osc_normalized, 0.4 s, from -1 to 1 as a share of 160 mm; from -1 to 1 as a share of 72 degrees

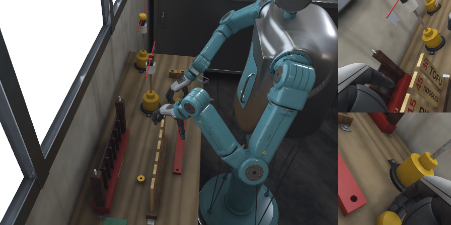R 392 -175 15, 0 0 -100, 94 35 0, 40, tips 15 18 125, 21 73 126, 4 73 125. L 398 230 228, 0 0 -100, -82 57 0, 96, tips 15 12 123, 21 -106 124, 4 -106 125. Base. Camera 349 1058 1065, 5 -74 -68, -99 -10 4

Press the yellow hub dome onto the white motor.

[0.000, 0.000, 0.000, 0.000, 0.000, 0.000, 0.55, 0.004, 0.057, -0.011, 0.000, -0.038, -0.008, 0.000, -0.019, 0.000, 0.000, 0.000, 0.000, 0.000, 0.000, 0.000, -1.00, 0.000, 0.000, 0.000, 0.000, 0.000, 0.000, 0.000, 0.000, 0.000, 0.000, 0.000, 0.000]
